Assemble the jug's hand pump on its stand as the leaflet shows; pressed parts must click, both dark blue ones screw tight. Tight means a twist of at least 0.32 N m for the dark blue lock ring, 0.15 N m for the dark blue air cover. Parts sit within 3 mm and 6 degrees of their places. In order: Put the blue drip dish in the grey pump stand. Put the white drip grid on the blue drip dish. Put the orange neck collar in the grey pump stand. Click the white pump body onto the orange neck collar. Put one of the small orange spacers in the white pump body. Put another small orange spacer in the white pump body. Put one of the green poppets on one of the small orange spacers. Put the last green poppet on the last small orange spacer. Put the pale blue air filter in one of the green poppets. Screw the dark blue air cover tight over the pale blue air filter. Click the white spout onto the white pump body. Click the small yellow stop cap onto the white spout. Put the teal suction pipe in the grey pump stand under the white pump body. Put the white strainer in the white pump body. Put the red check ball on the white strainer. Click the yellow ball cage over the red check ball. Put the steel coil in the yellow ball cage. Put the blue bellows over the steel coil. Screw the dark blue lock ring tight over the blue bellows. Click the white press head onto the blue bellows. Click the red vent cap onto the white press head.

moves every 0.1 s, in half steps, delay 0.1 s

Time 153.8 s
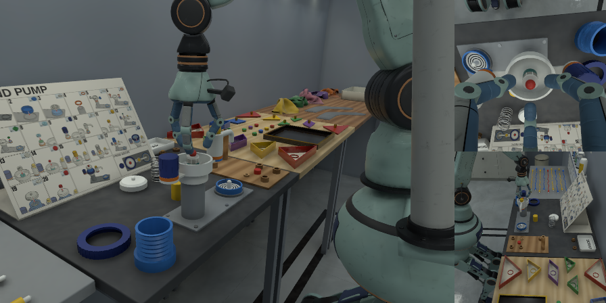C518 R484548413500600500408500461044t500470647i526515646m474515646e553432413

R457482587500444500500
R452514594500428500500
R462558576500420500500
R477598551500418500500
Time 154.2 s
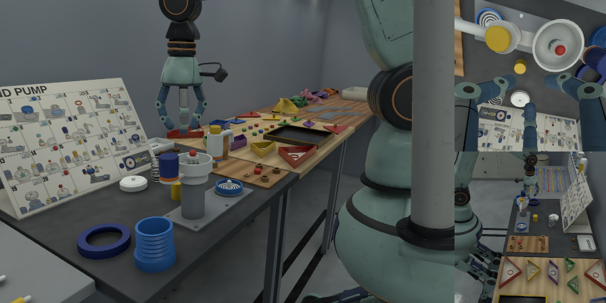C518 R476544430500600499430500428044t500470647i526515646m474515646e548435417

R488614523502424501500
R496612507501432503500
R500586500501456503500
R503556499502482501500
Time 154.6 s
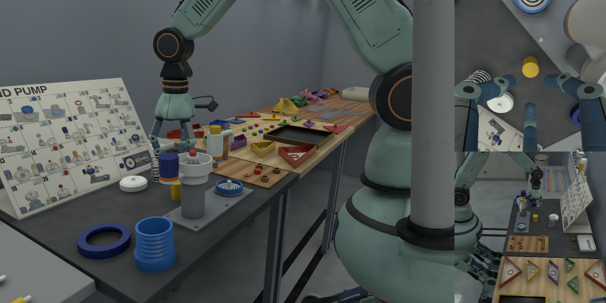C518 R472566437500600499480500402044t500470647i526515646m474515646e534444423

R503528499
R501508498
hold
hold
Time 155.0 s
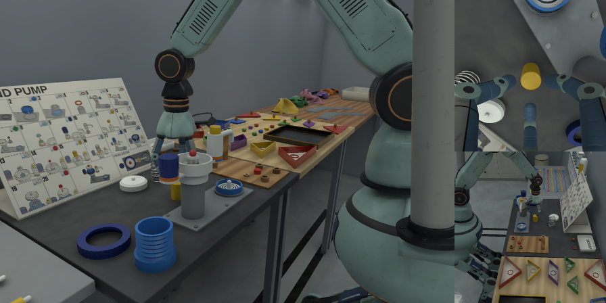C518 R472574437500600500488500401044t500470647i526515646m474515646e530447424

R501518498
R501534498
R500540500
R500534500
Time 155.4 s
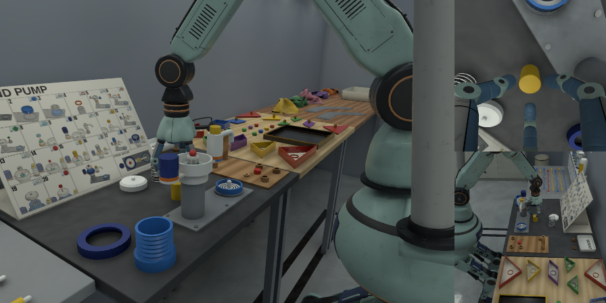C518 R472578437500600500488500401044t500470647i526515646m474515646e528449424

R500520500
hold
hold
hold
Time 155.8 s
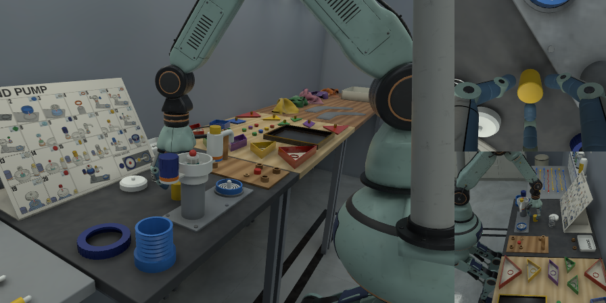C518 R472582437500600500488500401044t500470647i526515646m474515646e525452425

R500502500t500505500i496498500m504498500
hold
R500502500t500505500i496498500
Rt500505500i496498500m504498500
Rt500505500i496498500
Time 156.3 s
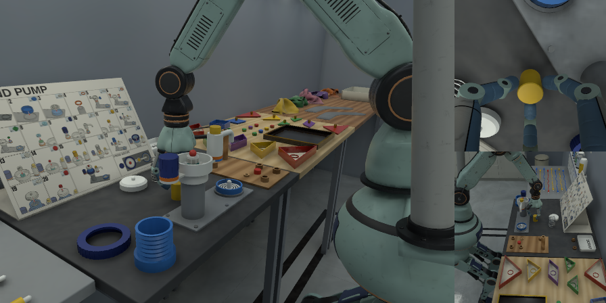C518 R472583437500600500488500401036t500475647i523513646m477513646e525452425

R500496500t500505500i496498500m504498500
R500484500t500507497i491494496m509495496
R500466500t500524487i471482481m529483481
R501434498500504500500t500536474i457475460m542475461
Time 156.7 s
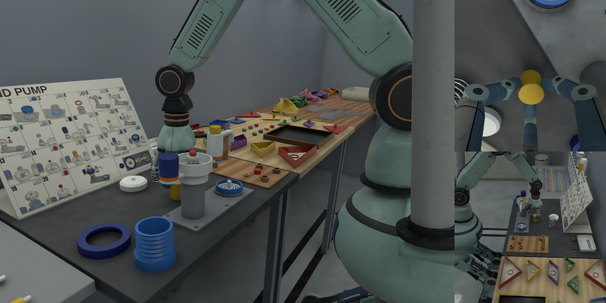C518 R472581437500600500488500401030t500479647i520512647m479512647e526451425

R500408500500510500500t500539470i454474452m545474454
R500388500500518500500t500538471i455475453
R500380500500524500500t500536473
R500376500498526499500i455475455
